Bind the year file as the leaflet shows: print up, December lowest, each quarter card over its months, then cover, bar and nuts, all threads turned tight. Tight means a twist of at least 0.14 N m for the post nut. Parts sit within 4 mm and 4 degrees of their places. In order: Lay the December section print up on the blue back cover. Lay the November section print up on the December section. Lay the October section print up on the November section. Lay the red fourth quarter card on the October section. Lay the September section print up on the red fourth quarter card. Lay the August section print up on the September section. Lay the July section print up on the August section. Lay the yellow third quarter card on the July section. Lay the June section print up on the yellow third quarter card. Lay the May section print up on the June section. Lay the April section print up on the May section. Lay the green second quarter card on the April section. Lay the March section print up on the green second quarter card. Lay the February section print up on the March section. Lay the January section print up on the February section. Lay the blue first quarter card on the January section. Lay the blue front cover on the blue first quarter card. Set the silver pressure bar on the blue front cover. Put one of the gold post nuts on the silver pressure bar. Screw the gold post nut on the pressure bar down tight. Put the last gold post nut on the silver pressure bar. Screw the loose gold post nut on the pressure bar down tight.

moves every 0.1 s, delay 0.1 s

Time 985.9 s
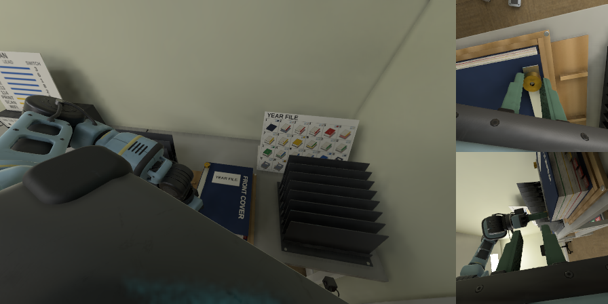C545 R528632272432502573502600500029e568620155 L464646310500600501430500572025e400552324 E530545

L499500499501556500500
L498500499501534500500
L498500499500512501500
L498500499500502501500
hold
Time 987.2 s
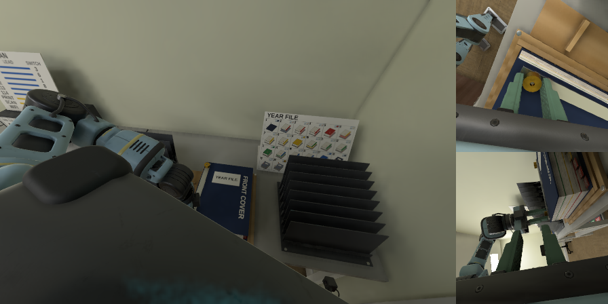C545 R528632272432502573503600500029e568620155 L465646310500600500489500599035e401551325 E530545

L499500500500480500500e494509495
L499500500499458500500
L499500499499445500500
L500500500499442500500
L500500500499441500500
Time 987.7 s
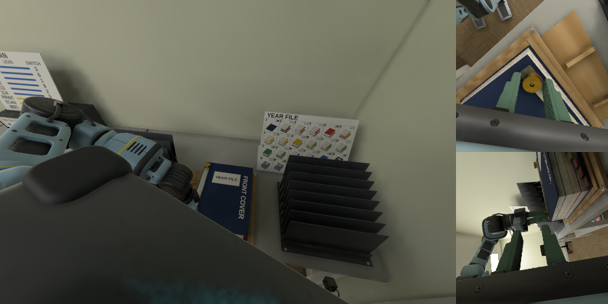C545 R528632272432502573503600500029e568620155 L464646310500600500432500573033e398555322 E530545

L500500500499440500500
L500500500499440500500e498504498
L500500500499441500500
L501500500499441500500
L500500499498441500467
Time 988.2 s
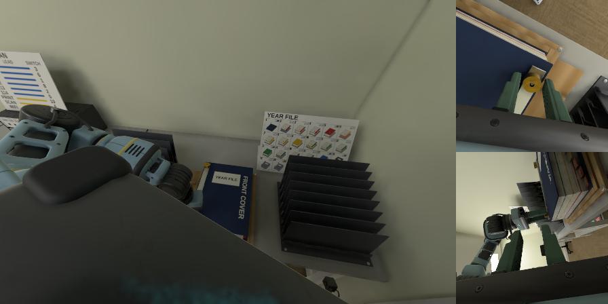C545 R528632272432502573503600500029e568620155 L464646310500600500404500471033e396558320 E530545

L500500500499458500500
L500500500500483500500
L500501500500497500500
hold
L500501500500518500500
